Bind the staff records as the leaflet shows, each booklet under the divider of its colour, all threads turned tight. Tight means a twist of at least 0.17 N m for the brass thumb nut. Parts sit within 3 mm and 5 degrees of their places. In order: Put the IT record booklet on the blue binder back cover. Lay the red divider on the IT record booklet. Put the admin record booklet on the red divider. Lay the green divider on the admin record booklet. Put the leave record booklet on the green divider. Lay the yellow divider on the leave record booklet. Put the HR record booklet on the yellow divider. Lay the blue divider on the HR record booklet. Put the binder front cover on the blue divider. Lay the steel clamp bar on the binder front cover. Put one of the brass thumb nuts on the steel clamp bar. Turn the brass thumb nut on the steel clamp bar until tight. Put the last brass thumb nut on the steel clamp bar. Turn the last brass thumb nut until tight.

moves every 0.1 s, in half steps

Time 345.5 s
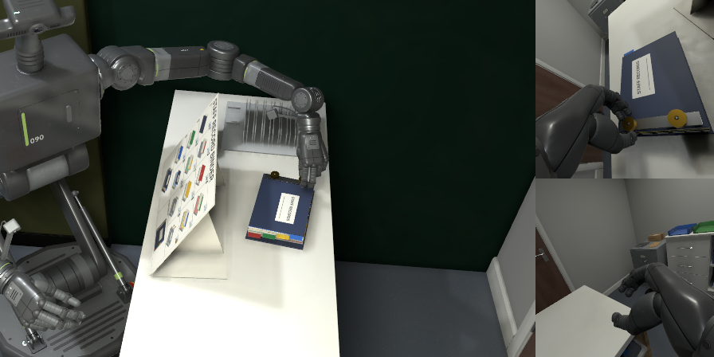C543 R432796464584553510529471409035t515522624i524572625m507572625r490540566l479539560e307769493 L557832612500600500475500597027t515474625i524433625m506433625r490459564l478460556e494785684

L498498501500460500500r500500502l500500502
L497498500500460500500l500500502e493460520
L499498498500454500500e489482518
L499498498500452500500
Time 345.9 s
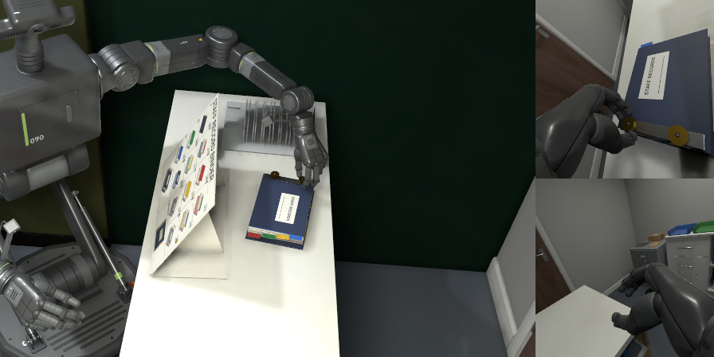C543 R432796464584553510529471409035t515522624i524572625m507572625r490540566l479539560e307769493 L557832612500600501449500586027t515474625i524432625m506433625r490459566l478460558e492778688

L500496500499466498500l501500501
hold
L497498500498496501500
hold
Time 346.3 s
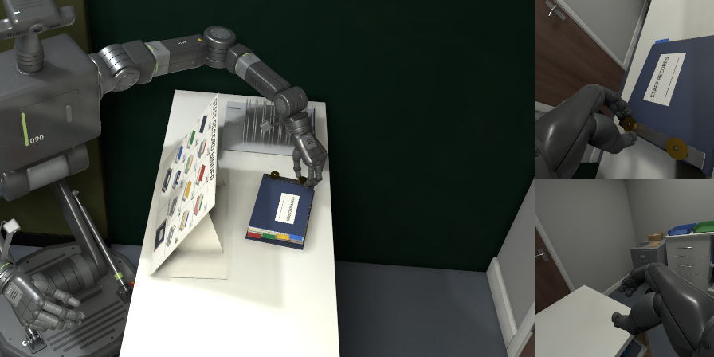C543 R431796464584553510529471409035t515522624i524572625m507572625r490540566l479539560e307769493 L557832612501600500437500577027t515474625i524432625m506433625r490459566l479460559e491779689

hold
hold
Lt500493499i500505500m500505500
Lm500510500
Li500506500m500505500
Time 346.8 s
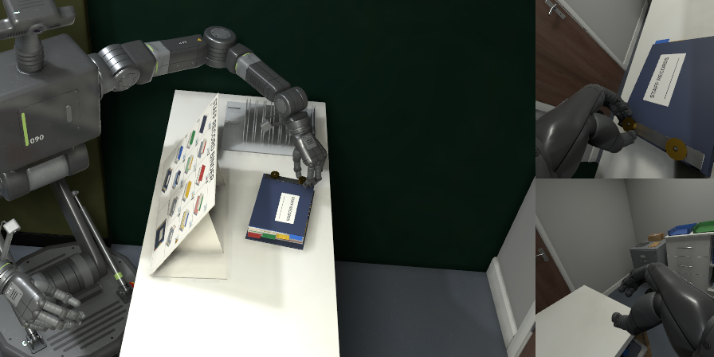C543 R432796464584553510529471409035t515522624i524572625m507572625r490540566l479539560e307769493 L557832612500600500436500577020t515471625i524436626m506438625r490459566l479460559e491779689

L498498501500502500500t500501500i500506500m500505500
Lt501489497i499505498m500504498r500500499l500500499
L497498500502504499500t502477492i498510496m499509495r500500497l500500497
L497498500502514499500t503468487i497514494m499513493
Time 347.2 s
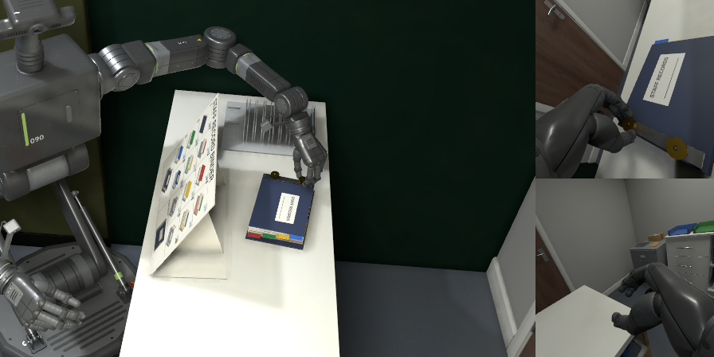C543 R432796464584553510529471409035t515522624i524572625m507572625r490540566l479539560e307769493 L557832612500600500437500578016t515470624i524438625m506440625r491459565l479460558e491779689

L497496500500526500500r499500497l500500498
L497496500500532500500i498516494r499500497l500500498
L497496500499534498500l501499498e506508491
L497496500500532500500r500500497l501499498
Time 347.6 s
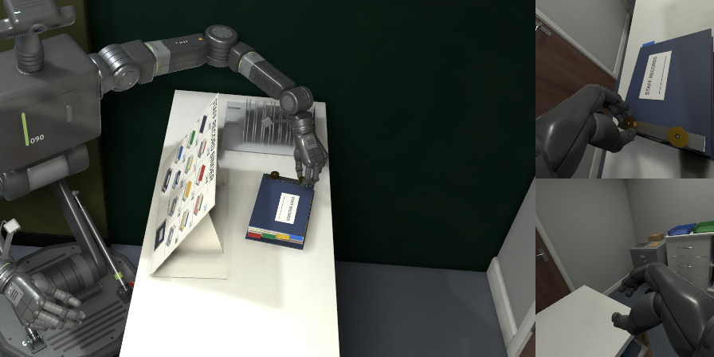C543 R432796464584553510529471409035t515522624i524572625m507572625r490540566l479539560e307769493 L557832612500600500453500588014t517468624i525437625m506441624r490460561l479460555e492778688

L497496500500532500500
L497496500500532500500t499472488m500512494r500499497l500500498
L497496500500534500500
L496496498500534500500r500499498l500500498
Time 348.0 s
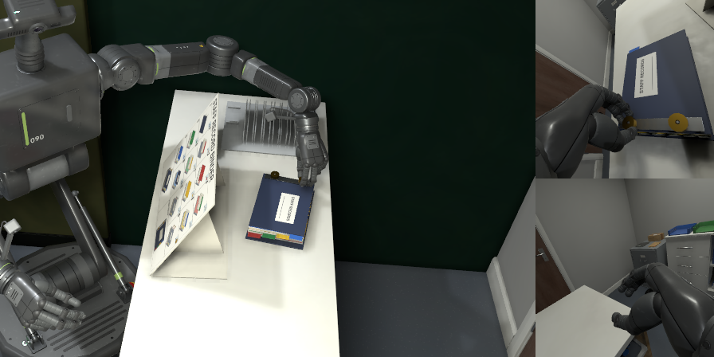C543 R432796464584553510529471409035t515522624i524572625m507572625r490540566l479539560e307769493 L557832612500600500473500596013t520468624i525437625m506441624r490459558l479459553e493784684

L496496498500534500500
L494496499500528500500t496472488m500511495r500499499l500499499
L496496501500522500500
L496496501500516500500
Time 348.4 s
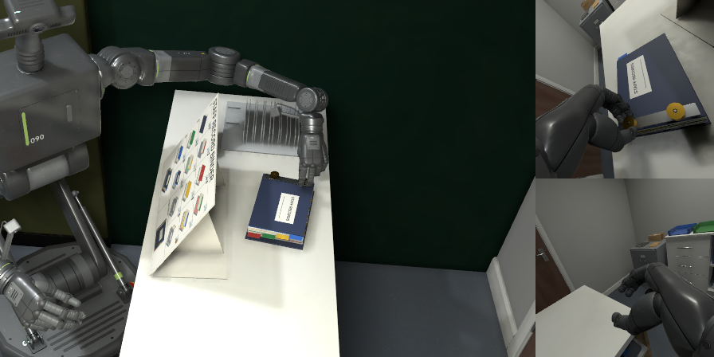C543 R432796464584553510529471409035t515522624i524572625m507572625r490540566l479539560e307769493 L557832612500600500491501600013t520468624i525437625m506442624r490458557l478459551e495789680

L496496501500514500500t494472488r500499499
L496496501500512500500
L496496501502514499500
L497496500502522499500
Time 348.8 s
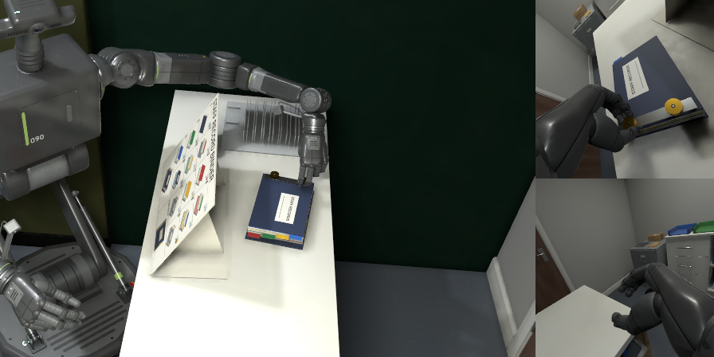C543 R432796464584553510529471409035t515522624i524572625m507572625r490540566l479539560e307769493 L557832612500600499500501600013t520468624i525437625m506442624r490457556l478458551e496791677

L497496500500530500500
L497496500500528500500t493472488
L496496501500520500500
L496496501502516499500
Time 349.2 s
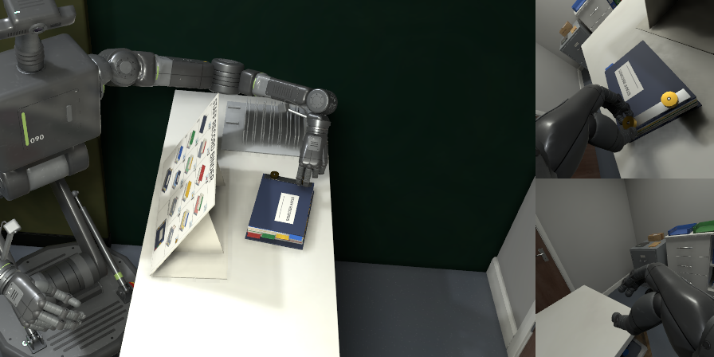C543 R432796464584553510529471409035t515522624i524572625m507572625r490540566l479539560e307769493 L557832612500600499516501599014t519468624i525437625m506441625r490457556l478458551e498793672

L496496501500514500500
L496496501500514500500
L496496501500514500500
L496496501502522499500
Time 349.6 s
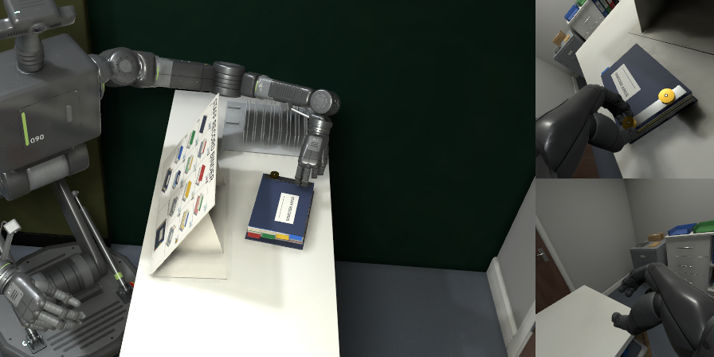C543 R432796464584553510529471409035t515522624i524572625m507572625r490540566l479539560e307769493 L557832612500600499525501597014t518468624i525437625m506441625r490457556l478458551e499793669

L496496501502530499500t493472488m500511495
L496496501500524500500
hold
hold
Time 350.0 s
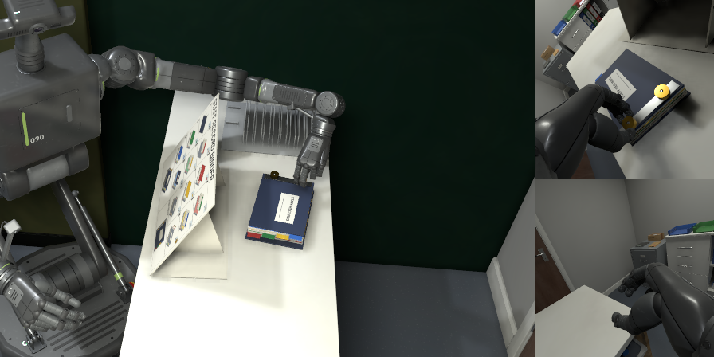C543 R432796464584553510529471409035t515522624i524572625m507572625r490540566l479539560e307769493 L557832612500600499538501593014t516468624i525438625m506441625r490457556l478458551e501793664

hold
Lt498486495i498508497m500506497
L498496501500498500500t501500500i499500500m500501500
L498496501500482500500t501501500i500499500m500499500
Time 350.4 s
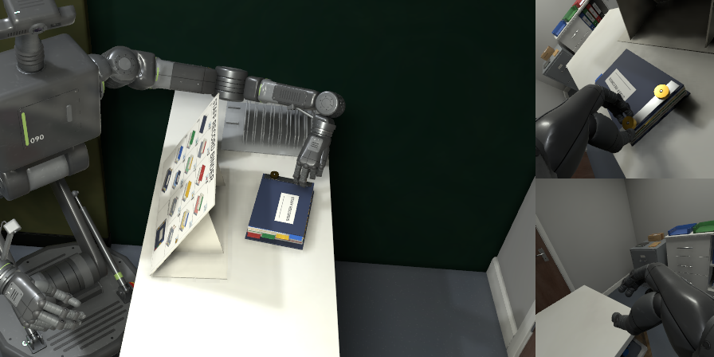C543 R432796464584553510529471409035t515522624i524572625m507572625r490540566l479539560e307769493 L557832612500600499538501593016t515469624i525437625m506440625r490457556l478458551e501793664

L497496502500464500500t500501500i500499500m500499500
L497498502502448499500t500501500i500498500m500498500
L497498502500440500500t500502500i500498500m500498500
L498498501500440500500t500504500i499496500m500494500r500500503l500501501e476474565
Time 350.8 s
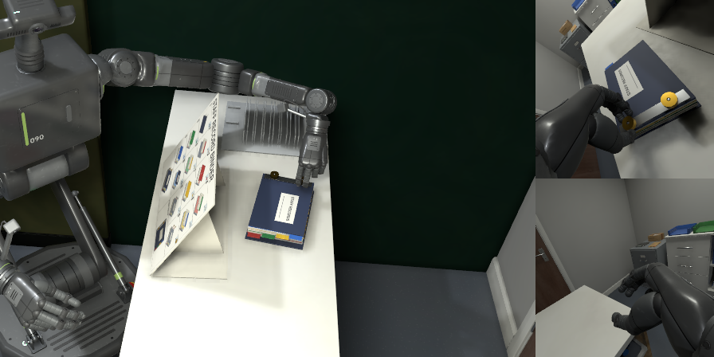C543 R432796464584553510529471409035t515522624i524572625m507572625r490540566l479539560e307769493 L557832612500600500509500600021t516471624i525434626m506437626r490457556l478458551e497792674

L497496500500446500500t500503500i499498499m500494499r500501504l501502505
L499496498500452500500i499500499r500503505l500501504
L500496500500454500500i499501500m500499500r500502505l500501503
L500498500499456498500r500500504l500500502e489446536
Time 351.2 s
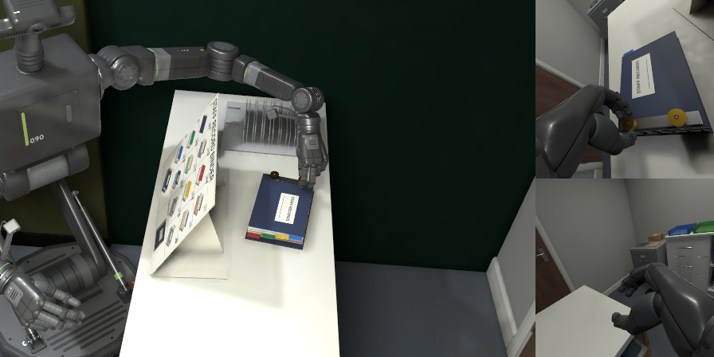C543 R432796464584553510529471409035t515522624i524572625m507572625r490540566l479539560e307769493 L557832612500600500475500597027t516474624i524432625m506431625r490460562l478460555e493786684

L497496500499458498500r500499503
L496498498500460500500m500501500r500500502l501500502e491460522
L496496498500458500500e491492514
L500498500500446500500r500501501l500500502
